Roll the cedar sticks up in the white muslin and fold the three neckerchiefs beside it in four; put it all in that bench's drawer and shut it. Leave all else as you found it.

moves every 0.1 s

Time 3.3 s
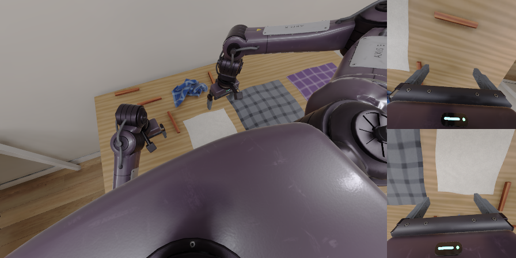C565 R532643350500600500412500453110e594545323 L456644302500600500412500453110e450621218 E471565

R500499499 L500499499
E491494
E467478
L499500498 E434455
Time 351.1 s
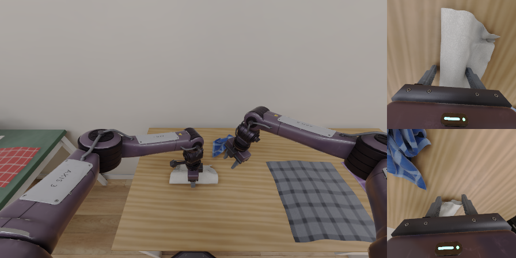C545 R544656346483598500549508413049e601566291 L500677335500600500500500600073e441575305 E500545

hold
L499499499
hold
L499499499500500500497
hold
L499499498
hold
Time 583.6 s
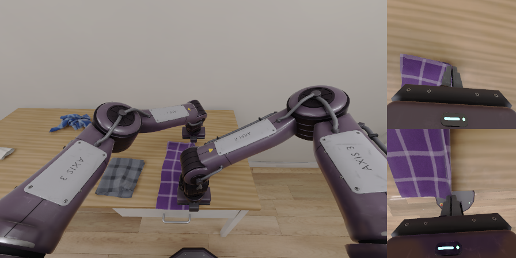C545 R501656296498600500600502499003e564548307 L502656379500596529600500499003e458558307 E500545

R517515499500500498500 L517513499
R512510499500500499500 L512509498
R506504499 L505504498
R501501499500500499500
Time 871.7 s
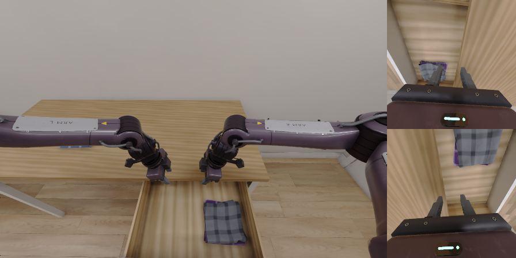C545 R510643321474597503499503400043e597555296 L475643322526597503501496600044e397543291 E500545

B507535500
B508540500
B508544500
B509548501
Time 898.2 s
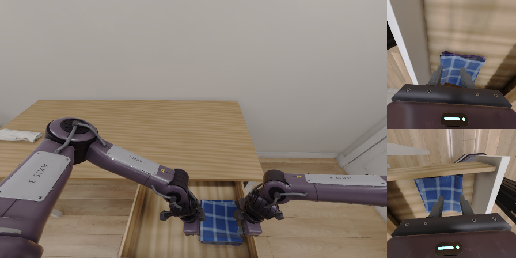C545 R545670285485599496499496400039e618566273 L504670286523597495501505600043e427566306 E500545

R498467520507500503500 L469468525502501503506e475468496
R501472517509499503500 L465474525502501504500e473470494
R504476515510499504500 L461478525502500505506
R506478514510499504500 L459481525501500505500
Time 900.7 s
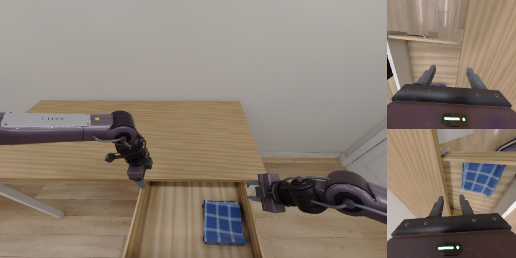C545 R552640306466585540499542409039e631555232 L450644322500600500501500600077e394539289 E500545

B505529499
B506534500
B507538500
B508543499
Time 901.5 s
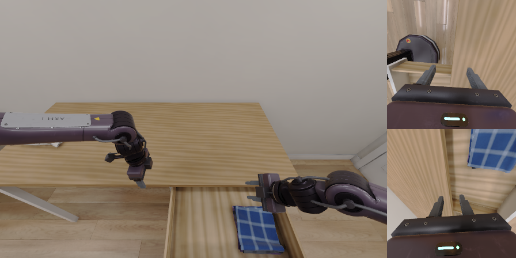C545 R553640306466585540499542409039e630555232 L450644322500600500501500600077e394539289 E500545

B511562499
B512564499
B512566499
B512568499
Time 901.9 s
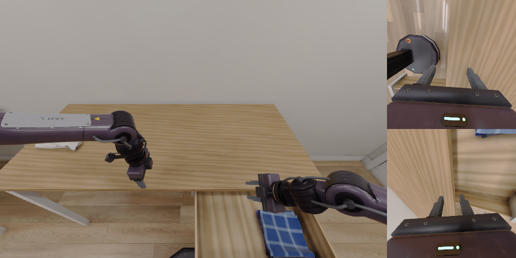C545 R553640306466585540499542409039e634555232 L450644322500600500501500600077e398539288 E500545

B513569499
B513569499
B513569499
B513569499
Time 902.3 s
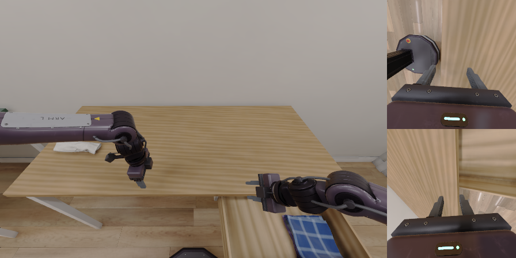C545 R553640306466585540499542409039e631555232 L451644322500600500501500600077e394539289 E500545

B512567499
B512566499
B512564499
B511562499
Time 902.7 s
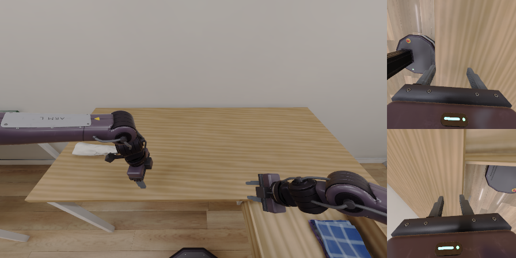C545 R553640306466585540499542409039e635555231 L451644322500600500501500600077e398539288 E500545

B511559499
B510555499
B510552499
B509548499
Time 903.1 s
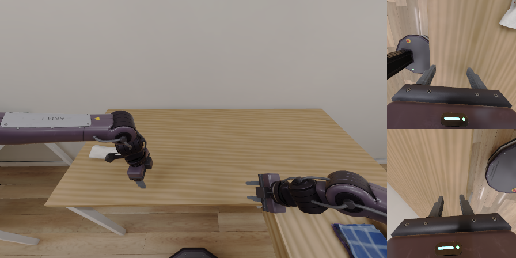C545 R553640306466585540499542409039e634555232 L451644322500600500501500600077e397539288 E500545

B508543499
B507539499
B506534500
B505528500
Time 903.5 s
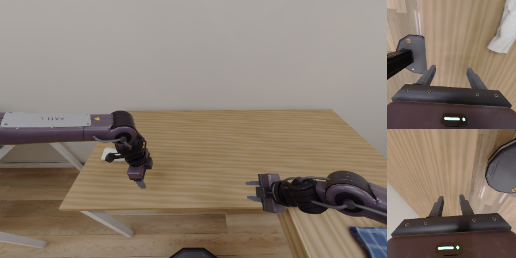C545 R553640306467585540499542409039e631555232 L451644322500600500501500600077e395539289 E500545

B504523500
B503517499
B502511499
B501506500
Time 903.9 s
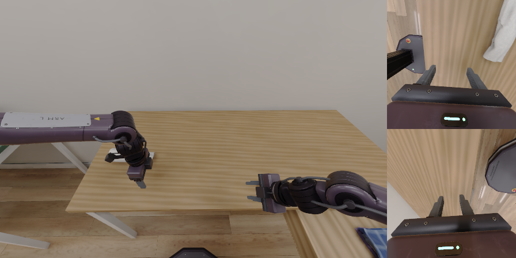C545 R553640306467585540499542409039e632555232 L451644322500600500501500600077e395539289 E500545

hold
hold
hold
hold
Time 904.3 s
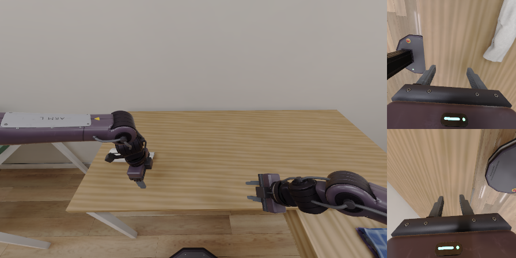C545 R553640306466585540499542409039e631555232 L451644322500600500501500600077e394539289 E500545

hold
L498500500
L495500504
L490501510
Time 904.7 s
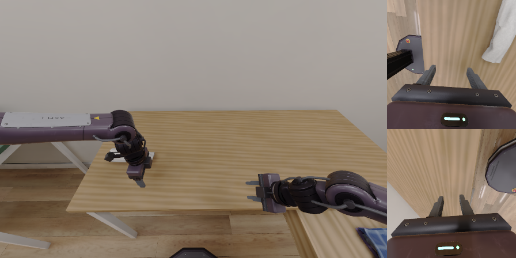C545 R553640306466585540499542409039e631555232 L449644324500600500501500600077e394539289 E500545

L481503520
L473504529500499500503
L469505535
L467505538501500500505
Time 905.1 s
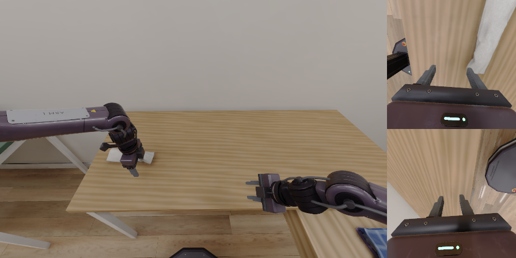C545 R553640306466585540499542409039e631555232 L438646338500600500500500600078e394541289 E500545

L467505538501500500500
L467505537500499500500
L468504535e511512511
L471503532501499500500e510517510
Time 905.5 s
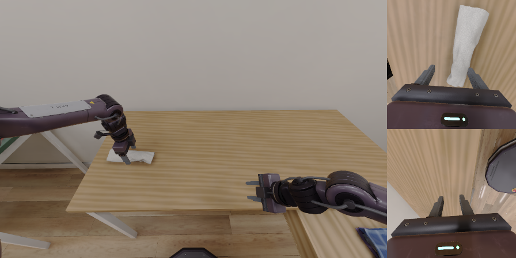C545 R553640306466585540499542409039e631554232 L423648354500600499499501600082e397544292 E500545

L479503523e508513508
L487501513501500500503
L495500506
hold
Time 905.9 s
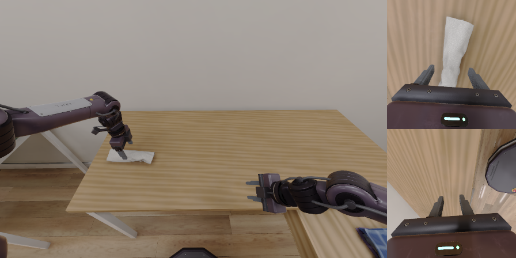C545 R553640306466585540499542409039e631555232 L419649360500600500499500600085e400548294 E500545

L500499499
hold
hold
hold
L500504499500500500497
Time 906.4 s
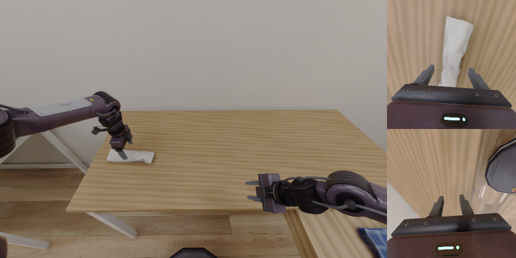C545 R553640306466585540499542409039e631555232 L418649360500600500499500600085e400548294 E500545

L500509500500500500495
L500514500
L499516500
L499515500
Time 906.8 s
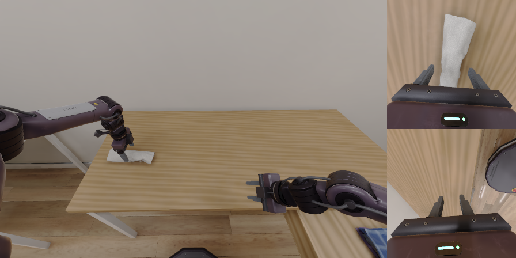C545 R553640306466585540499542409039e631555232 L418655360500600500499500600080e401551296 E500545

L500512500
L500512498
L500512498
L500511499
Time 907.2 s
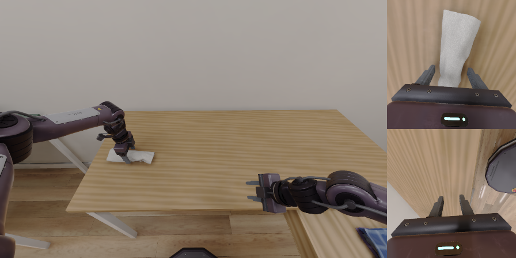C545 R553640306466585540499542409039e631555232 L418661360500600500499500600080e403554297 E500545

L500508500
L500504499
hold
hold
hold
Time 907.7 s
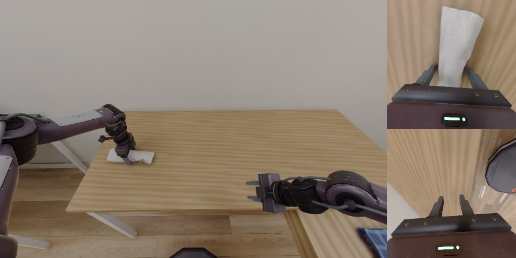C545 R553640306466585540499542409039e631555232 L418663361500600500499500600080e403556297 E500545

hold
L500500499500500500497
hold
hold
hold
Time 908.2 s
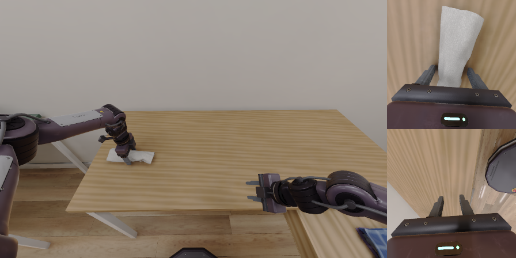C545 R553640306466585540499542409039e631555232 L418664361500600500499500600080e404556297 E500545

L499499499500500500497
L499499499500500500497
hold
L500499498500500500497
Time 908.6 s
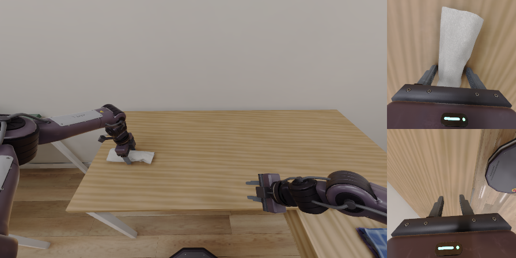C545 R553640306466585540499542409039e631555232 L418664361500600500499500600074e404556297 E500545

hold
hold
L500499499501500500497
hold
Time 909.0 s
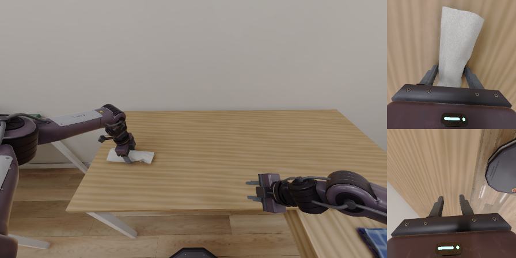C545 R553640306466585540499542409039e631555232 L418663360500600500499500600068e403556297 E500545

L500499499500500500497
hold
L500500499500500500497
hold
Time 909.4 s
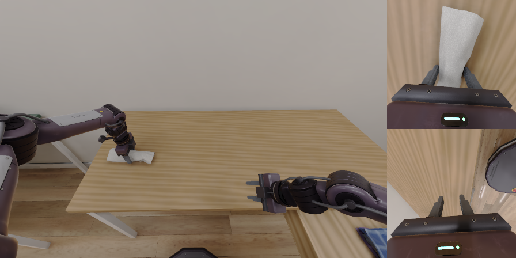C545 R553640306466585540499542409039e631555232 L418663361500600500499500600062e403556297 E500545

L500499499500500500497
hold
L499499499500500500497
hold
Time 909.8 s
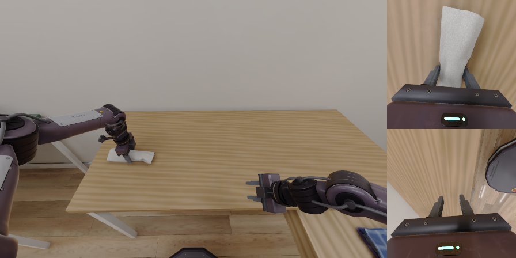C545 R553640306466585540499542409039e631555232 L418663361500600500499500600056e404556297 E500545

L500499498500500500497
hold
L500499499500500500497
hold
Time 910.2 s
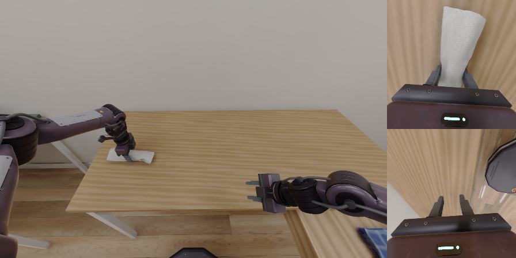C545 R553640306466585540499542409039e631555232 L418663361500600500499500600051e404556297 E500545

hold
hold
hold
hold
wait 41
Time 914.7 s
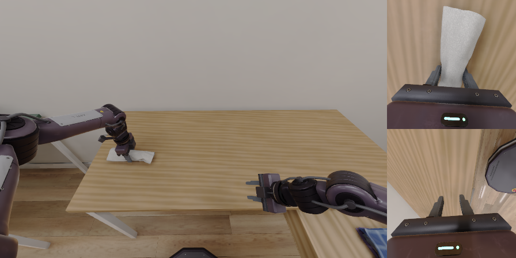C545 R553640306466585540499542409039e631555232 L418663361500600500499500600050e404556297 E500545

L499499499501500500497
hold
hold
hold
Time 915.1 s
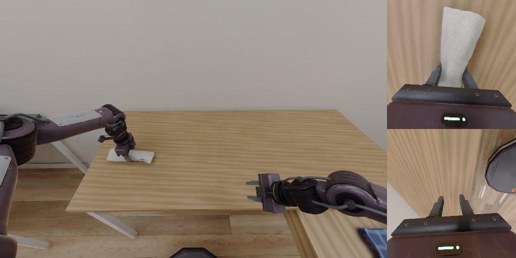C545 R553640306466585540499542409039e631555232 L418663361500600500499500600050e403556297 E500545

L500500499500500500497
L500500499500500500497
hold
L500499498499500500497
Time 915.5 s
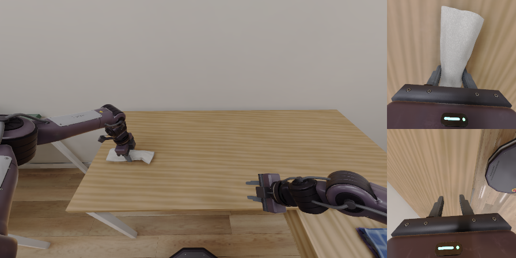C545 R553640306466585540499542409039e631555232 L418663361500600500499500600047e403556297 E500545

hold
L500499498500500500500
hold
L500499499
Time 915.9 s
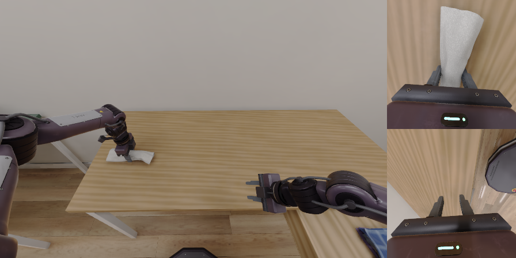C545 R553640306466585540499542409039e631555232 L418663360500600500499500600047e403556297 E500545

hold
hold
hold
L500499499500500500497
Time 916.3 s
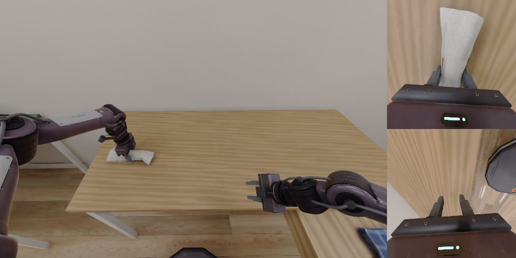C545 R553640306466585540499542409039e631555231 L418663361500600500499500600047e403556297 E500545

hold
hold
hold
hold
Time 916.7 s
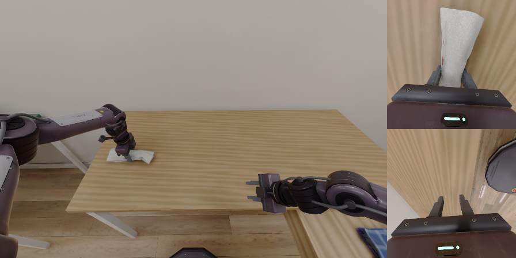C545 R553640306466585540499542409039e631555232 L419663361500600500499500600047e404556297 E500545

L499499498
hold
hold
hold
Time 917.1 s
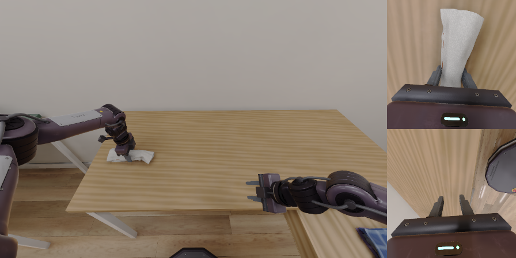C545 R553640306466585540499542409039e631555232 L418663361500600500499500600046e403556297 E500545

hold
hold
hold
hold
